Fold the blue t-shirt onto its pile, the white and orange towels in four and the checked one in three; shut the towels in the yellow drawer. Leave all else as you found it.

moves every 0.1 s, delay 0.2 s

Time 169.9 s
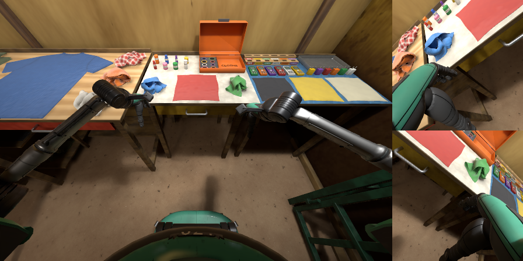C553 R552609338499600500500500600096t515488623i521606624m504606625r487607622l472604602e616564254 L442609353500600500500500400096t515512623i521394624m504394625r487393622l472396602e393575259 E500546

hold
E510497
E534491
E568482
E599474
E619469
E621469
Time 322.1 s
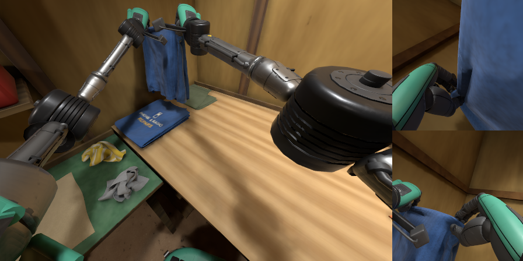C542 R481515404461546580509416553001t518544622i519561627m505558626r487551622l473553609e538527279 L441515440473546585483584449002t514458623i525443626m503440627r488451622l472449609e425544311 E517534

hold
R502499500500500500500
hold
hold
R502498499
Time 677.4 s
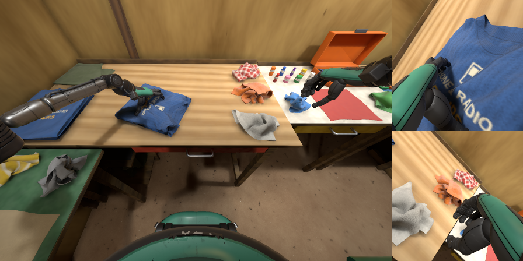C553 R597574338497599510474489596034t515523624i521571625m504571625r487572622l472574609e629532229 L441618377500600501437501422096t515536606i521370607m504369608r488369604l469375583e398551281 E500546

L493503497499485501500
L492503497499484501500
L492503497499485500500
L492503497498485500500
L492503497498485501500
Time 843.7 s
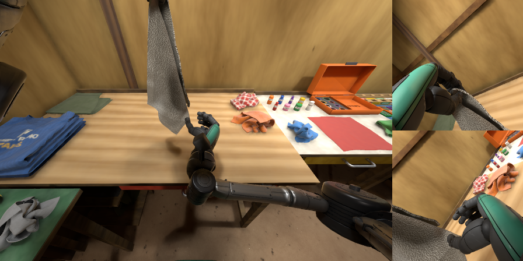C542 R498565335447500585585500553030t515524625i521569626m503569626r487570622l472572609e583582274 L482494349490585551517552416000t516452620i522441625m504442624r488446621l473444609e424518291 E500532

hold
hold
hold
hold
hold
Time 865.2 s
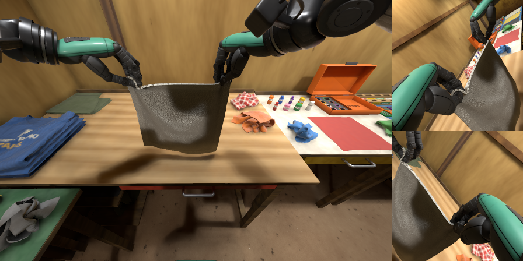C542 R516535331482594529451466580000t514550620i523554626m504557626r488549622l472551609e613523266 L460535332539588528429548449000t516452620i522441625m504442624r488446621l473444609e382556257 E500532

R500503497 L499503496499500500500
R500501498
R500500499
hold
hold
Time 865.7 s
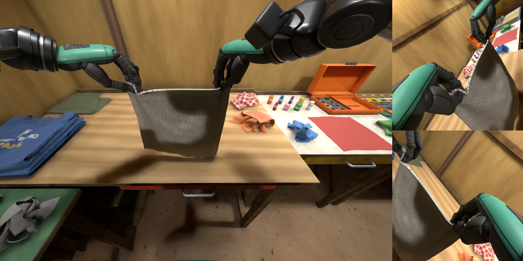C542 R516537329482594529450466580000t514550620i523554626m504557626r488549622l472551609e614524265 L459537330539588528429548449000t516452620i522441625m504442624r488446621l473444609e381557253 E500532

R500501501 L500501501
R500503503499501500500 L500503503
R500506506 L500505506
R500508509499501499500e498498503 L500508509499500501500
R500509511499502499500 L500509511499500502500
R500509512499502499500 L500510511499500502500
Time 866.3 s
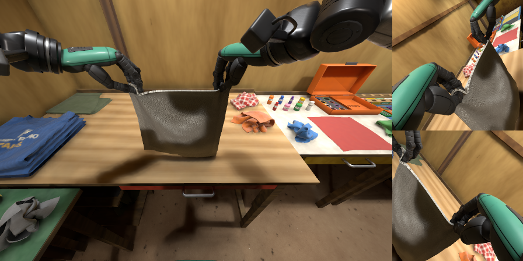C542 R516539331483594528451467581000t514550620i523554626m504557626r488549622l472551609e613524266 L459539332539588527429547449000t516452620i522441625m504442624r488446621l473444609e381557254 E500532

R500511512498502499500 L500511512499500502500
R500511512498502499500 L500510512
R500510512499502499500 L500510512499500501500
R500510512499502499500 L500511511499500501500
R500511511 L500511511
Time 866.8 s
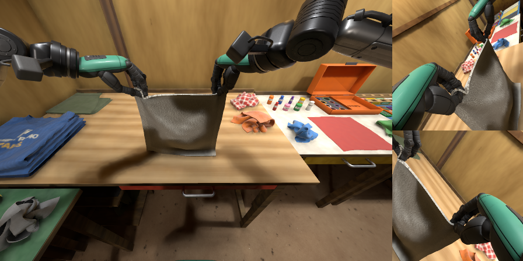C542 R516545337485595526453470583000t514550620i523554626m504557626r488549622l472551609e611524269 L459544338536590526427544448000t516452620i522441625m504442624r488446621l473444609e384559258 E500532

R500511512499501500500 L500510512500500501500
R500510512499501500500 L500510512500500502500
R500510512499502499500 L501510512
R500510512 L500510512499500501500
R500510512 L500510512
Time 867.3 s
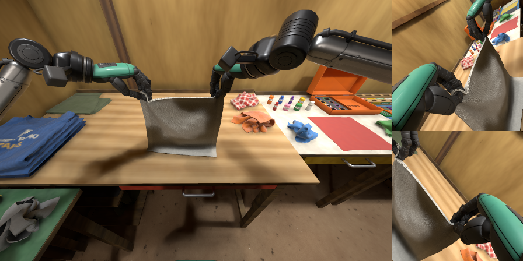C542 R516550344487596524455472585000t514550620i523554626m504557626r488549622l472551609e609526272 L460551345534591524426542447000t516452620i522441625m504442624r488446621l473444609e387561261 E500532

R500510512499501500500 L500510512
R501510512 L500510512500499501500
R500510512499501499500 L500510512
R500510512 L500510512500500501500
R500510512499502499500e495501505 L500510512499500501500
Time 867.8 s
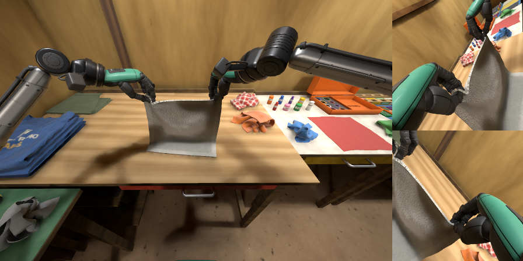C542 R516556350488597523456474586000t514550620i523554626m504557626r488549622l472551609e606528275 L460556351533592523426540446000t516452620i522441625m504442624r488446621l473444609e390563265 E500532

R500511512e496500504 L500510512499500501500
R500510512 L500510512500500502500e505499506
R500510512499501500500 L500510512e505499506
R500510512499502500500 L500510512500500501500e506500506
R501511512499502499500 L500511512499500501500
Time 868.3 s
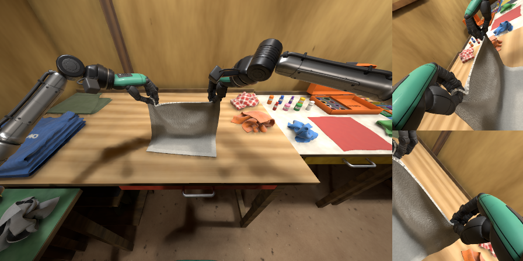C542 R516562357490597522458476587000t514550620i523554626m504557626r488549622l472551609e603529278 L460562358531593522425538446000t516452620i522441625m504442624r488446621l473444609e393564268 E500532

R500509512 L500510512
R500510512499501500500 L500510512499500501500
R500510512499501500500 L500510511
R500510512499502499500 L500509511500500501500
R500509511 L500509511500500501500
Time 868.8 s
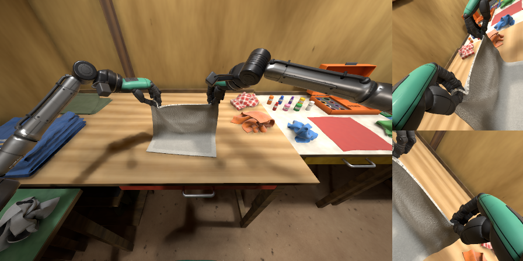C542 R516568364491598519460479589000t514550620i523554626m504557626r488549622l472551609e600531281 L460568365529593520424536446000t516452620i522441625m504442624r488446621l473444609e397565272 E500532

R500508509 L500508510
R501506507500501500500 L500506507500499501500
R500503504 L500503504
R500501501
R500500500 L499500500
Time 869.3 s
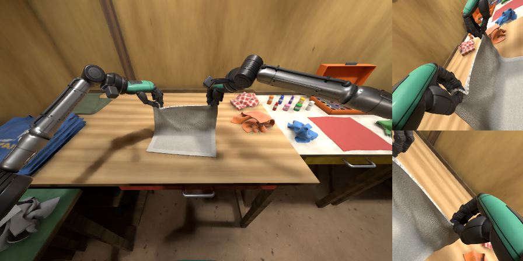C542 R516572369492598519462480590000t514550620i523554626m504557626r488549622l472551609e596533284 L460572370528594520424535445000t516452620i522441625m504442624r488446621l473444609e401565275 E500532

hold
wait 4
R500500498 L500500499
R500501495 L500501497
R500502491501501500500 L500502495500501499500
R500503489503502501500 L499502493
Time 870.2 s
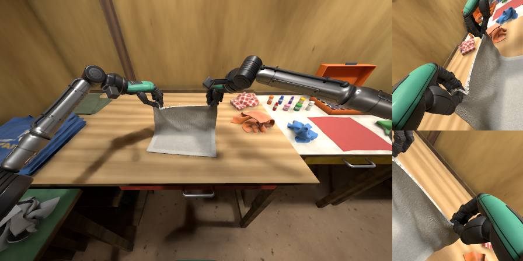C542 R516573369492598519462480590000t514550620i523554626m504557626r488549622l472551609e596533284 L460573370528594520424535445000t516452620i522441625m504442624r488446621l473444609e401565275 E500532

R500504486503502501500 L499503491501500499500
R500505485503501502500 L499504490501500499500
R500505484503501502500 L499504490501500498500
R500505485503502501500 L499504490501500498500
R500506485503503501500e506502495 L500505490501500498500
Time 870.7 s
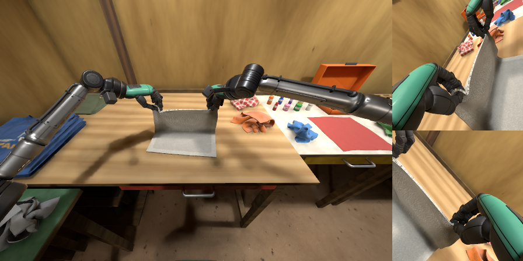C542 R515575363491597523464475590000t514550620i523554626m504557626r488549622l472551609e600535281 L459574366530593521424536446000t516452620i522441625m504442624r488446621l473444609e398567272 E500532

R500507485503502501500e507502494 L499506490501501499500
R500507486504502501500 L499507490501501499500
R500508486504503501500 L499507490501501499500
R499508486503503501500 L499508489501502499500
R499508486503503501500 L499508489501502498500
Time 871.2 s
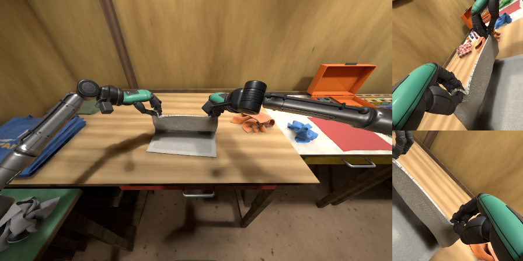C542 R515578355490595530468468589000t514550620i523554626m504557626r488549622l472551609e604537278 L459577361532592523425540447000t516452620i522441625m504442624r488446621l473444609e395570266 E500532

R499509486504503501500 L499508490
R500510487504503501500 L498509490500501499500
R500510488503503501500 L499509490501502499500
R500511488503504501500 L499510490501502499500
R500511488504504501500 L499511490501502499500
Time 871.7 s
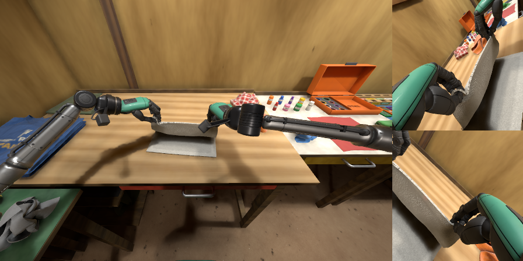C542 R515583348489592537474461589000t514550620i523554626m504557626r488549622l472551609e606542275 L458582356535591523425542450000t516452620i522441625m504442624r488446621l473444609e392573260 E500532

R499511488504503501500 L499512491500502498500
R499512489504503500500e500507500 L499512492500502498500
R500512490504503500500e499507500 L499512492501502499500
R499513490504503501500e498509500 L499512491501501499500
R500513490504503501500 L499512492501501499500
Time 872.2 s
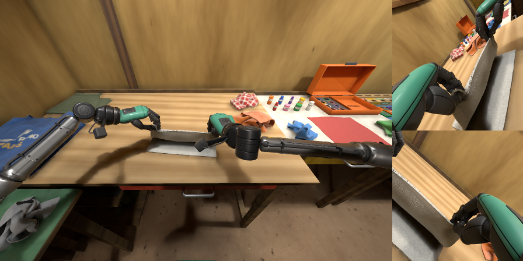C542 R515588342490589544481455587000t514550620i523555626m504557626r488549622l472551609e607547275 L458588351539589523424545453000t516452620i522441625m504442624r488446621l473444609e390575255 E500532

R500512490503503500500 L498512493501502499500
R500510492503503500500 L499510494
R500508495 L499507495500501499500
R500505497502501501500 L499504497
R500502498 L500502498
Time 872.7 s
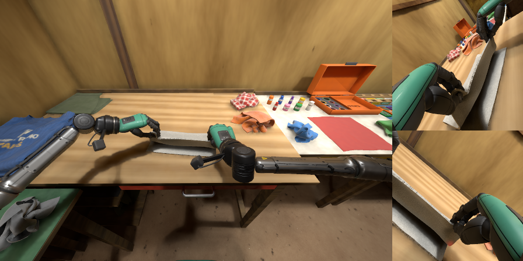C542 R515595337492586550486449585000t514550620i523555626m504557626r488549622l472551609e606552274 L458594347541588524424547456000t516452620i522441625m504442624r488446621l473444609e389577250 E500532

hold
hold
hold
R500501499 L499501500
R500502498 L499502499e498498499
R500505497501501500500 L499504498e498499497
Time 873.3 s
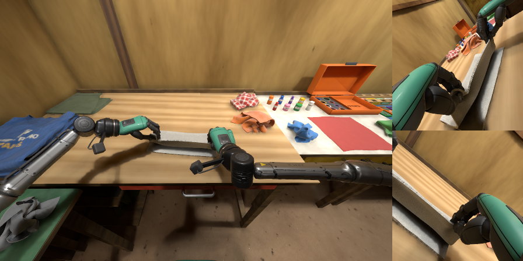C542 R515596337492585552487448584000t514550620i523555626m504556626r488549622l472551609e606553274 L458596346541588524424548456000t516452620i522441625m504442624r488446621l473444609e389578249 E500532

R500506497502501500500 L499506498501500499500e499501496
R499508496502501500500 L499508498
R499509496502501500500 L499509497500500499500
R500509496503502500500 L499508497
R500509496503502500500 L499509497501500499500
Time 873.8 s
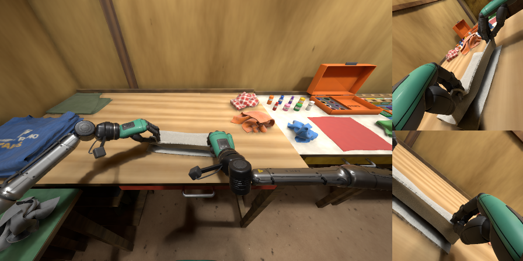C542 R514599335492584554488446583000t514550620i523555626m504556626r488549622l472551609e605555274 L457599345542587524424549457000t516452620i522441625m504442624r488446621l473444609e389578248 E500532

R499509496502501500500 L498509498501500499500
R499509496502501501500 L498509498501500499500
R500509496503501501500 L498508498501500499500
R500508497503501500500 L499507498500500499500
R500505498502501500500 L499505499500500499500
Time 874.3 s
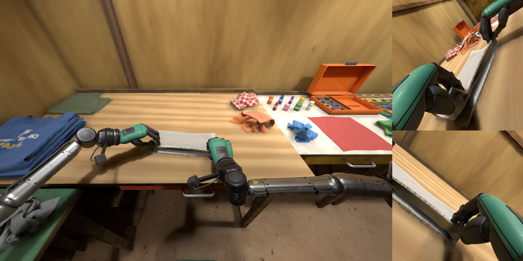C542 R514604333493581558491442581000t514550621i523555626m504556626r488549622l472551609e603559274 L457604344544586525425551457000t516452620i522441625m504442624r488446621l473444609e389580245 E500532

R500503498 L499503499
hold
Ri496481491 L500500500
R501501500
hold
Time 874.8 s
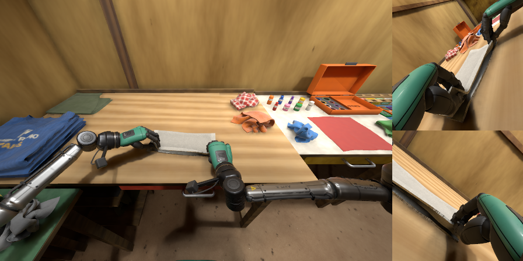C542 R514606333494580560492440579000t514550620i523555626m504557626r488549622l472551609e602562274 L456606343545585526426552457000t516452620i522440625m504442624r488446621l473444609e390582244 E500532

R500501500l500499500
Re499497502
hold
Rt503521488i493483492 L500500500t503482491i498516494m500507498
R500499501t502512494i493488494m500492496r500503500l500503500 Lt502488495i498513496m500505499
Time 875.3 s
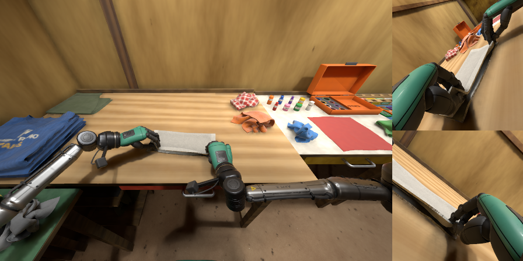C542 R514607333494580560492440579000t516549621i527554626m504557626r488549622l472550609e602562274 L456606343545585526426552457000t516452620i522441625m504442624r488446621l473444609e390582244 E500532

R500498501t500496501i493497498m500498498r500507500l500507500 Lt501491496i498512496m500504499
R500498502t499486504i492506500m500503500r500507500l500508500 L501499501t501497499i498508497m501502499r500498500l500498500
R500497503t500484504i496504500m500502500r500508500l500506500 L502498501t500509502i498503499m501499500r500494500l500494500
R500497503t501480504i497506499m500505500r500508500l500507500 L502498501t499516504i499498500m501496501r500492500l500493500
R500497502t500489502i499503500m500503500r500505500 L502498501t499516504i499499500l500494500
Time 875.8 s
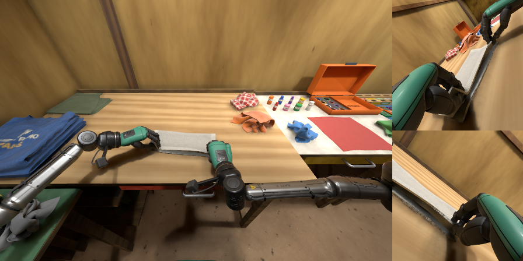C542 R514606333494580560492440579000t514543622i522558626m504558626r488555622l472557609e602561274 L457606344545585526426552457000t516452621i522440626m504442625r488445621l473444609e390582244 E500532

R500497502t500489501i500505500m500505500r500506500l500508500 L502498501t499515502i500495500m500493500r500494500l500494500
R500497502t500494500i501502500r500503500l500504500 L502498501t500509501i500498500m500497500r500498500l500497500
R500497503t500492499i501505500m500505500r500506500l500506500 L502499501t500512500i500495500m500495500r500495500l500494500
R500497503t500496499i500502500m500502500r500503500l500502500 L502499501t500508500i500498500m500499500r500498500l500497500
R499497502t500496499i500505500m500505500r500506500l500506500 L502499501t500512500i500494500m500495500r500494500l500494500
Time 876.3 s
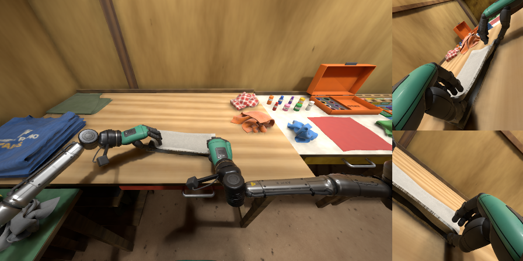C542 R514604335494580560492440579023t515526625i521563625m504564626r488564622l472566609e602560275 L458605344545585526426552457018t515470624i521437626m504436625r488437621l473435609e390582245 E500532

R499497501t499500500i500504500m500504500 L501498500t500509500i500497500m500497500r500497500l500497500
R500498498t500501500i500504500m500504500 L496498497t500510500i500496500m500496500r500496500l500496500
R502498495t500501500i500503500m500503500r500502500l500503500 L492499495t500509501i500497500m500497500r500497500l500497500
R502498494 L491499494
R502498494t500499500i500502500m500502500r500502500l500502500 L491499494t500506501i500497500m500498500r500498500l500498500
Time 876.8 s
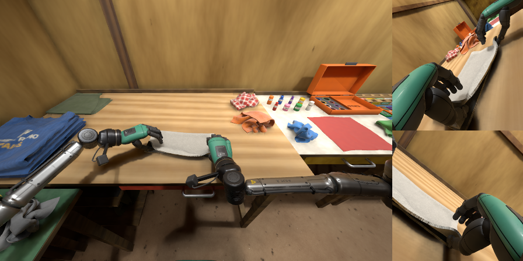C542 R514603335494580560492440579032t515523624i521569625m504570626r487570622l472572609e602560275 L457604344545585526426552457033t515479624i521431626m504431625r488431621l473428609e390581245 E500532

R502498494 L491499494
R502499494t500498500i500502500m500502500r500502500l500502500 L491499494i500498500m500498500r500498500l500498500
R501499494l500501500 L490499494l500499500
R501498493t500498500i500502500r500502500l500502500 L491499494i500499500m500498500r500498500l500498500
R502498494i500501500m500501500 L491498494l500499500
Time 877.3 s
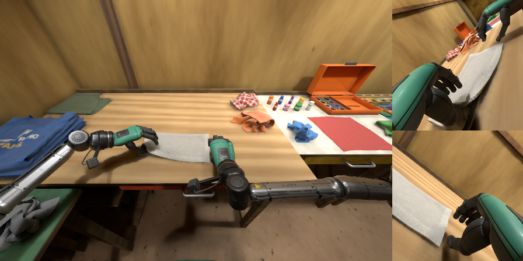C542 R515602332494580560492440579035t515522624i521572625m504572626r487573622l472575609e604560273 L452603341545585526426552457040t515482624i521428626m504428625r488428621l473425609e388580241 E500532

R502498494t500498500i500501500m500501500r500502500l500502500 L491499494i500498500m500498500r500498500l500498500
R502498494i500501500r500501500 L491498495r500499500
R502498495e501497500 L492499495t500501500i500499500
R501499497
L499500499t500499500
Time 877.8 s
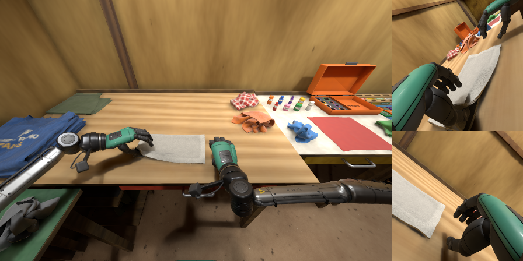C542 R516602328494580560492440579039t515520624i521574625m504574626r487575622l472577609e605560272 L448602338545585526426552457044t515484625i521426626m504425625r488425621l473423609e385578237 E500532

Lt500497500
hold
Lt500497500
L500499500t500502500i500497500m500497500r500497500l500497500
R502498500499499500500 L499497500500501501500t500504500i500495500m500495500r500495500l500495500
R505495501498497500500 L497495501499502503500
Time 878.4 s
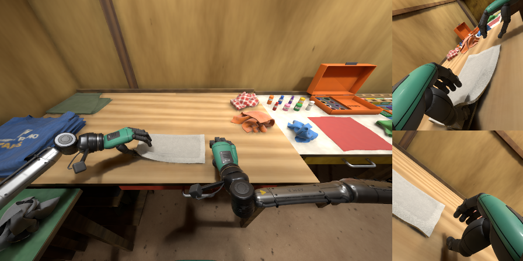C542 R516601328494580560492440579039t515520624i521574625m504574626r487575622l472577609e605559272 L447602337545585526426552457041t515482625i521426626m504425625r488425621l473423609e385577237 E500532

R509491502496494499500 L495492503497504505500
R512489503494492498500 L494489505496506507500
R515487504492490498500 L492487507496508509500
R518486505491489499500 L491486508495509510500t500502500i500498500m500498500r500498500l500498500
R520486505493487499500 L491487510496509509500t500505500i500495500m500495500r500495500l500497500
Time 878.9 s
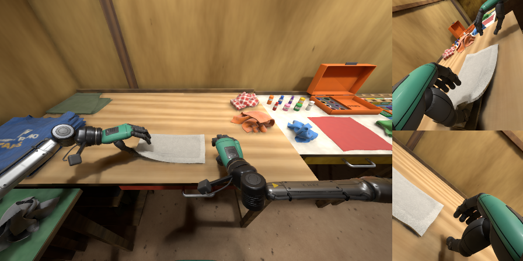C542 R519598328491583555484444582040t515520624i521574625m504574626r487575622l472577609e611554268 L445599338540589520420545460050t515485625i521421626m504420625r487421621l473418609e384575241 E500532

R521488504494487498500 L491489511497509508500r500495500
R523489505495487497500 L492491512498510508500l500497500
R524490506495486498500 L492492513499510507500
R525491506495486498500 L492492514499510507500
R524491506495486498500 L491493514499510507500
